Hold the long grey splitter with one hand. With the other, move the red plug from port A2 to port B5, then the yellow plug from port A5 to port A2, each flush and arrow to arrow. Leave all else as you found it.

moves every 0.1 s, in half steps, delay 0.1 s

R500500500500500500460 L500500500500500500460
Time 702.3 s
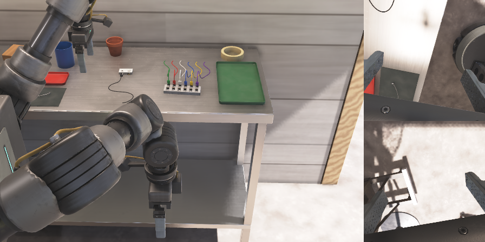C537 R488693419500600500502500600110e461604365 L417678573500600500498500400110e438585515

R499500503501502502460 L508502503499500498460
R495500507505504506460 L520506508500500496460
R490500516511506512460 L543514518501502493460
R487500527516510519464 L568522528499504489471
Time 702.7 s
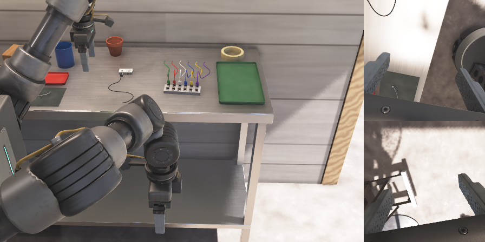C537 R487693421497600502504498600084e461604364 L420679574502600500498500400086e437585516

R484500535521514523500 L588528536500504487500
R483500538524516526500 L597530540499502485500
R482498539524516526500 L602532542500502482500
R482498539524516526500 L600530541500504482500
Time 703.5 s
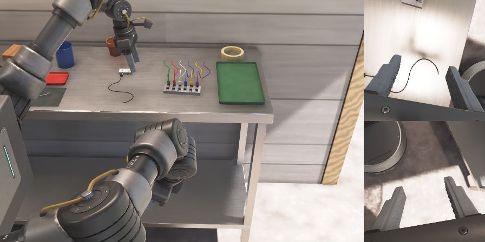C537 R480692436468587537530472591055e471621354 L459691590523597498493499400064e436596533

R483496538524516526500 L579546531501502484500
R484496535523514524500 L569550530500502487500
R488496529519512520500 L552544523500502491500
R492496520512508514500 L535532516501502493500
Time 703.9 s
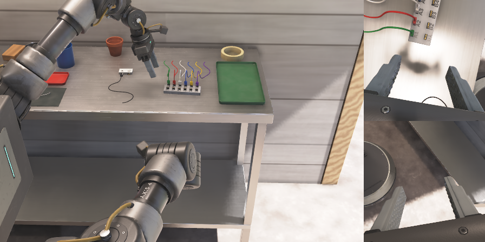C537 R477691444458573555545465582055e475634348 L475701597532595496491499400064e437607542

R496496509506504508500 L518516509
R496498502505502504500 L506504504
hold
hold
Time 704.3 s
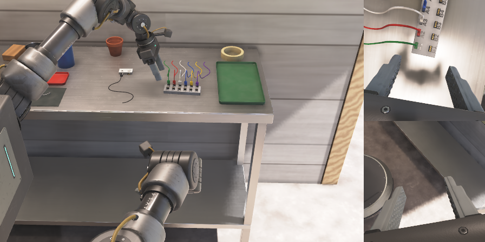C537 R476691446456568559550464579055e476639346 L478704599534594497490500400064e437611546

L500502500
L502510499
R500500500 L506520499
L513532498
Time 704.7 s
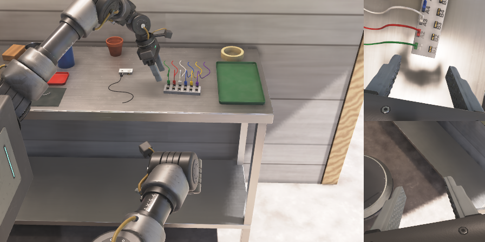C537 R476691446456567559550464579055e476639346 L479705598534594497490500400064e437612546

L517544498
L515546499
L513540500
L511532499
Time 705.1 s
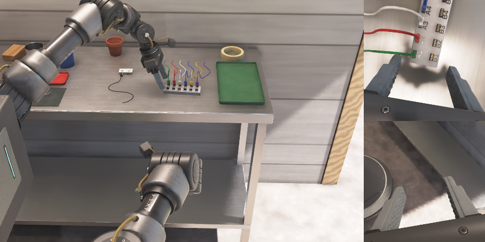C537 R476691446456568559550464579055e476639346 L482714598534594497490500400064e440618547

L510526497
L508520498
L506512499
L502506499
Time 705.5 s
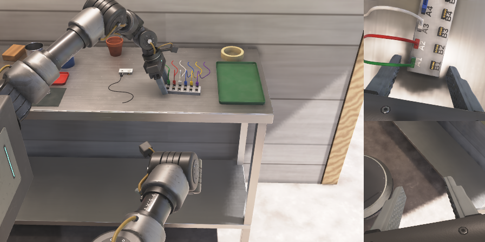C537 R476691446456568559550464579055e476639346 L484719598534594497491500400064e442622548

hold
hold
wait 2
L500498500500500500460
L500498500500500500460
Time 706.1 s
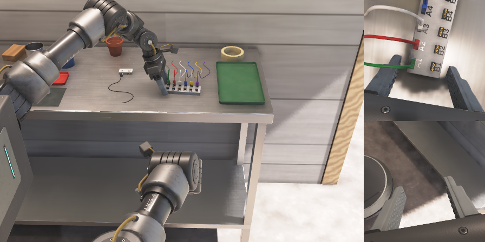C537 R476691446456567559550464579055e476639346 L484720598534594497491500400064e442623548

L500500500500500500460
L499500498500500500460
L499500498500500500490
L500500500500500500490
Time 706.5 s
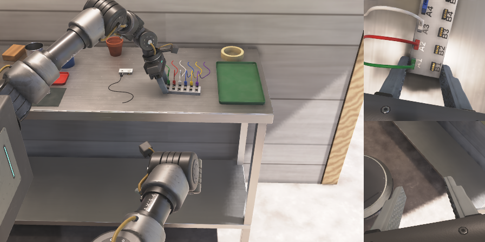C537 R476691446456567559550464579055e476639346 L484720598534594497491500400044e442623548

L500498500500500500490
R498498505504502503500 L500492500
R495498512506504508500 L499482498
R490498521512508514500 L499464489500504500500
R490496528519514520500 L496446479500508500500
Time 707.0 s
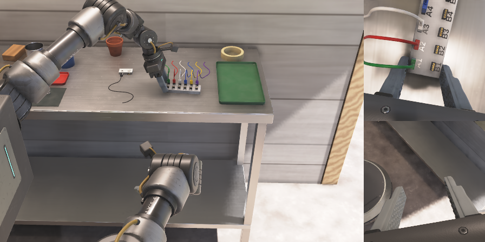C537 R475691447455564562553463577055e476641345 L484718598534594497490500400044e442622548

R488494533523516524500 L491426464500516500500
R488492533524516526500 L487416448500524500500
R487492536525516527500 L483412437500528500500
R487492536525516527500 L483412432500530500500
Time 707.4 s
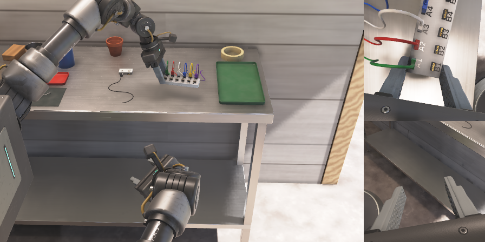C537 R473689455453545576567463564055e477655343 L482702590533594493477500403044e441611542

R487492536525516527500 L483412432500530500500
R487492536525518527500 L482414430498532501500
R489492535525518527500 L481430427498534501500
R490492534524516526500 L478450421498536501500
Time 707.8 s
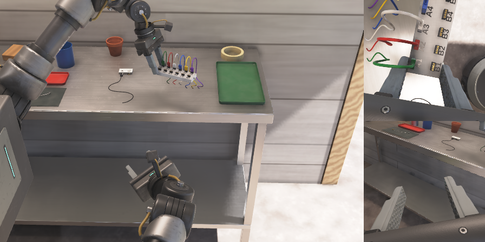C537 R470688462456521587581467549055e475674341 L478685576530594486456500410044e439596531

R490492534524516526500 L479472419498536501500
R491492536525516527500 L479488414499538498500
R490492534525516527500 L479498414499540498500
R490492534524516526500 L478500413498540501500
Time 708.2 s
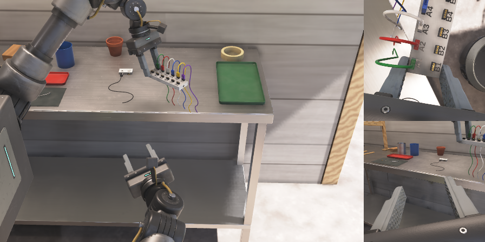C537 R468686470464498593591477534055e470691344 L474680559526594478435501424044e440589519

R491494531524518526500 L476500413498540501500
R493492530524518526500 L477500415498538501500e503478445
R491494531524516526500 L476500413500540500500e498476443
R492492529523514524500 L474498414500540500500
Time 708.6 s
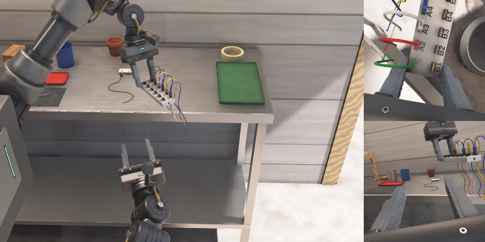C537 R467685476478476595598490520055e461708349 L470680541519594471416500446044e444586507

R495496521518512518500 L475498416500540500500
R499498512511508512500 L478498417499538503500
R500500504 L479498419499536503500
L480498425498534501500
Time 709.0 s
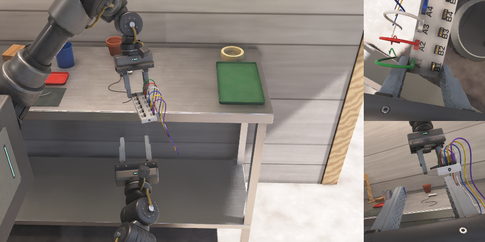C537 R466684480488464593599500512055e453718356 L465680524510594468404500471044e446584493

L482500444497526499500
L489500465498516501500
L494500485500508500500
hold
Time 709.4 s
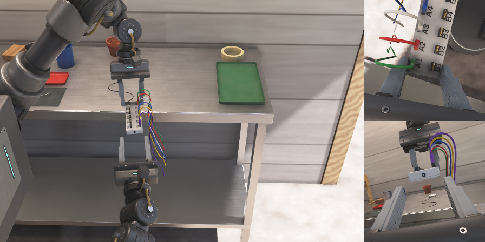C537 R466684480489464593599500512055e452719356 L462680513504594466401500487044e447584482

hold
hold
R498496514
R496494531
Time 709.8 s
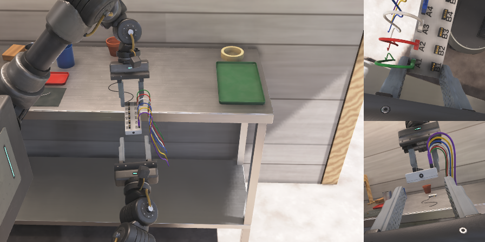C537 R466684481489464593599500512055e452719356 L462680513504594467401500488044e447584481

R493490553
R490488568
R489486575502502499500
R489486575
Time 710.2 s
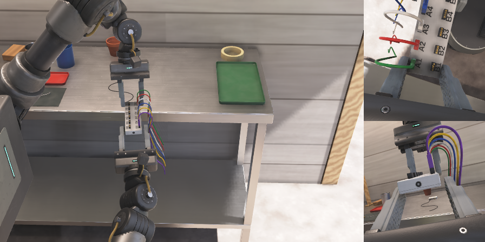C537 R464682492488464592599500513055e452717365 L462680513504594467401500488044e447584481

R492486567
R493488553
R495492534
R497494517
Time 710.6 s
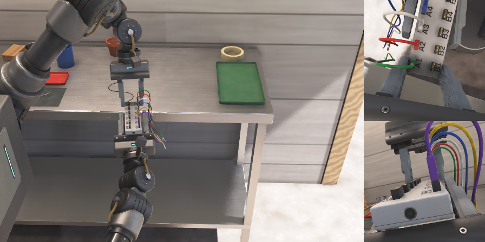C537 R463679505489463592599500512055e451713379 L462680513504594467401500488044e447584481

R500496504
hold
hold
L500500500500500500500
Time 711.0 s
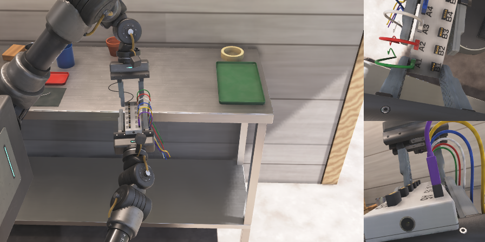C537 R463679506489463592599500512055e451712381 L462680513504594466401500488044e447584482

R500500500500500500460
R500500500500500500460
R500500500500500500460
hold
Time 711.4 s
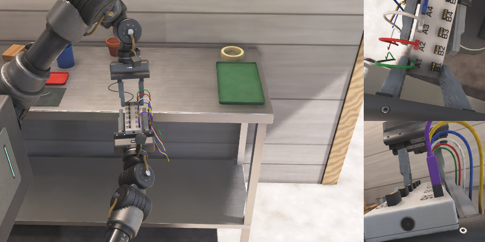C537 R463679507489463592599500512048e451712381 L462680513504594466401500488044e447584482

R498498501498500501490
R498498501498500501490
R500500500500500500490
hold
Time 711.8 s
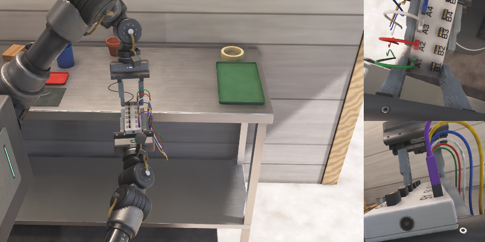C537 R463679507489463592599500512044e451712381 L462680513504594466401500488044e447584482

hold
hold
hold
hold
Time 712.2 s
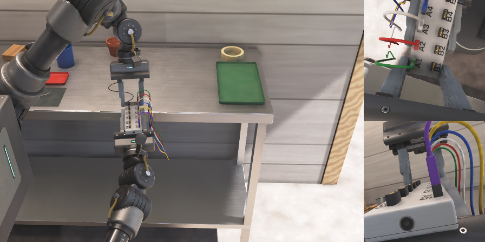C537 R463679507489463592599500512044e451712381 L462680513504594466401500488044e447584482

hold
L499500498500500500510
hold
hold
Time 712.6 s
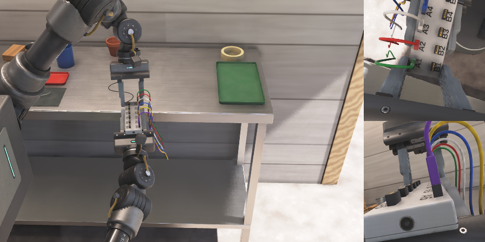C537 R463679506489463592599500512044e451712381 L462680513504594466401500488045e447584482

hold
L500496500
L500486504
L500470509502500499500
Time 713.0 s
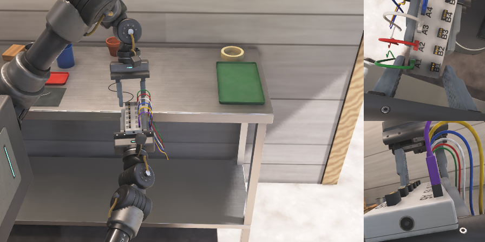C537 R463679507489463592599500512044e451712381 L462679513504594466401500488054e447584482

R497498499 L504446512510500502500
L508428512519500502500
L510430506521500502500e463474449
R501498497 L508444503519500502500
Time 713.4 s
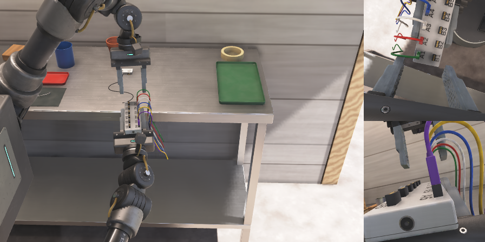C537 R462679507489463592599500512044e451712381 L463668516503597474401500488054e442579477

L505470502512500501500
hold
hold
hold
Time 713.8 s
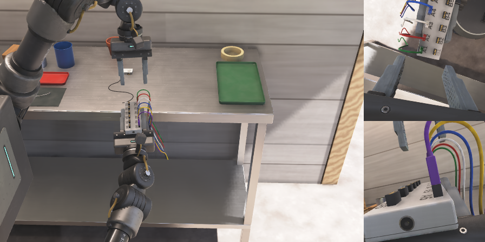C537 R463679507489463592599500512044e451712381 L464662516503598481401500488054e438577471

hold
hold
hold
L502500495501520497460
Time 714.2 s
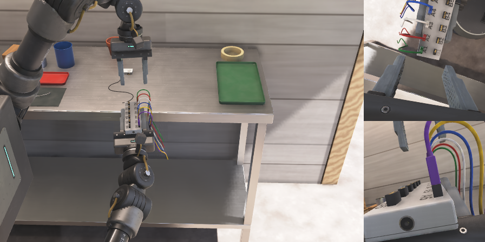C537 R463679506489463592599500512044e451712381 L464662516503598481401500488054e438577471

L503500489502542495460
L503498480506564490460e491496478
L504498473508580489500e487496466
L503498471509588487475e494504458
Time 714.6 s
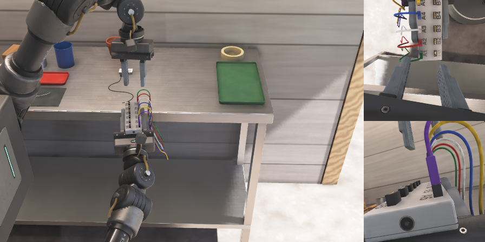C537 R463679507489463592599500512044e451712381 L465662513501599483403505522031e438577469

L506500472509590487500e504512455
L508504476507588487500e499508462
L505510479505584488500e483494480
L501522488503560492500e482490496
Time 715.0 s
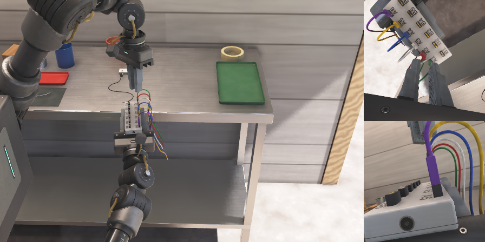C537 R463679506489463592599500512044e451712381 L466663508501599488436510576014e437579460

L498530496502530495500
L501536502501488502500
L503532501501452506500
L504520500499428507500e505502506
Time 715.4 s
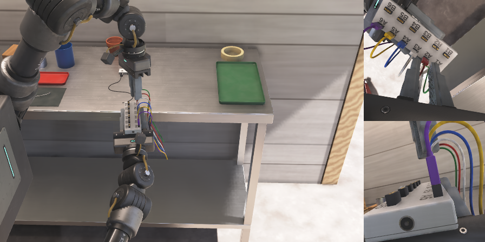C537 R462679507489463592599500512044e451712381 L466669507501599489445510583014e437579459

L500508500497414508500e497494508
L498504501498410510500e496494509
L500506500499408512500
L502510499498414510500
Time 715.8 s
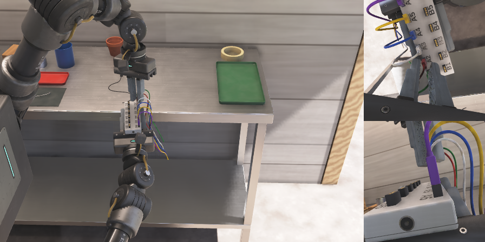C537 R462679507489463592599500512044e451712381 L466671507501599489407505536014e438578461

L501514497499422507500
L499514498500448504500
L498512501500474504500
L498508501499490503500
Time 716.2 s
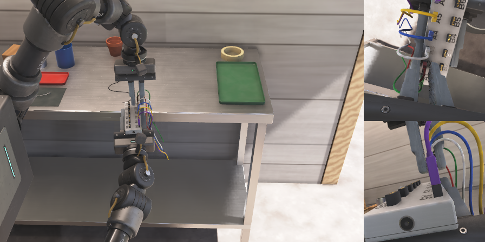C537 R462679507489463592599500512044e451712381 L467674507502599489400501490014e438579461

hold
hold
hold
hold
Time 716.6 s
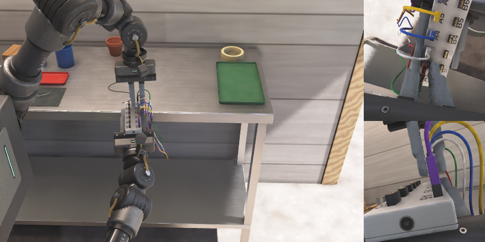C537 R463679507489463592599500512044e451712381 L467675507501599489401500488014e439580461

hold
L500500500500500500487
hold
hold
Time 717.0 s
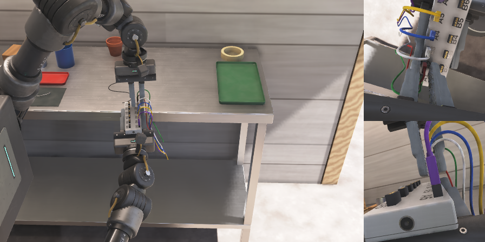C537 R463679507489463592599500512044e451712381 L467675507501599489401500488013e439580461

hold
hold
hold
hold
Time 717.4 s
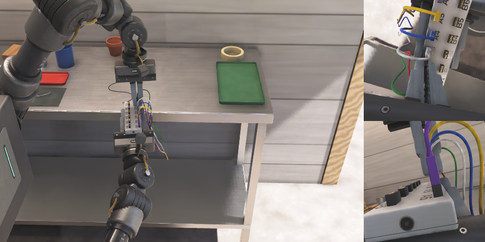C537 R463679507489463592599500512044e451712381 L467675507501599489401500488004e439580461

hold
hold
Le488490506
Le476480515
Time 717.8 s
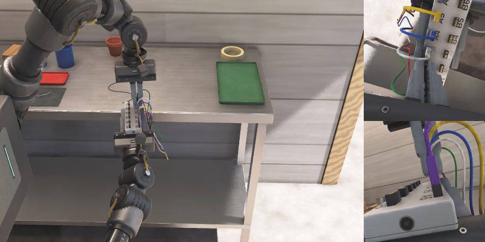C537 R463679507489463592599500512044e451712381 L467675507501599489401500488004e439580461

Le472476519
L500496500
L500490500
L500480500
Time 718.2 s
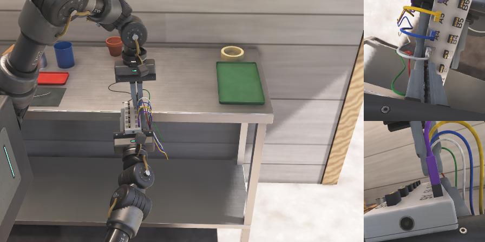C537 R462678507489463592599500512044e451712381 L466674507501599489401500488004e435576465

L500466500
L499450494e462478497
L494442485
L489454461
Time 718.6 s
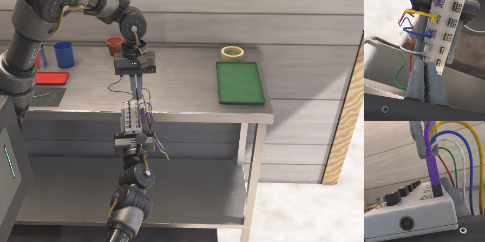C537 R463679507489463592599500512044e451712381 L467667506501599489401500488004e431573464

L483474437e454488454
L481498427e452488459
L482516433e455486478
L487534457e480494492
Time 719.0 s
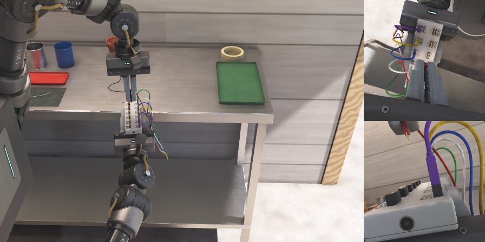C537 R463679506489463592599500512044e451712381 L463663494501599489401500488004e421570456

L494548480e506502504
L500544496e516506510
L502528499
L497512499
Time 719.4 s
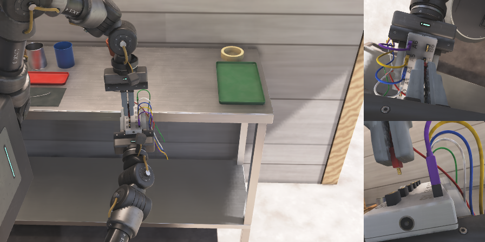C537 R463679507489463592599500512044e451712381 L462672490501599488401500488004e420570456

L497502499
hold
hold
hold
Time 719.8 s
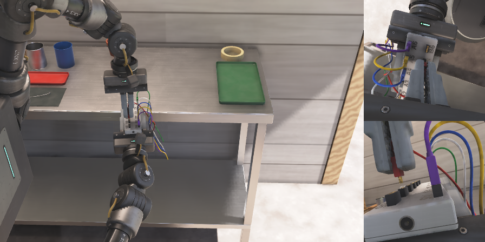C537 R462679506489463592599500512044e451712381 L462672490501599489401500488004e421570456

L500502500
L499504498
L499506498
L500506500
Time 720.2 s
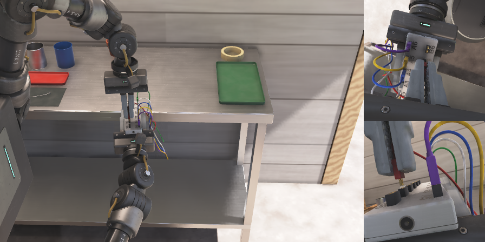C537 R462679507489463592599500512044e451712381 L462673490501599489401500488004e421571456

L500508500
L500510500
L499512498
L499512498
